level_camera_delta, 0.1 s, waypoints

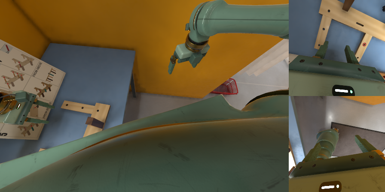R 179 400 308, 1 100 -2, 95 0 31, 110. L -403 464 108, 30 95 -2, -5 0 -100, 54. Base. Camera 628, 2 92 39, 100 -2 0

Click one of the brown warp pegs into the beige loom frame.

R500499500500500500500 L501501500500500500500 B500494560
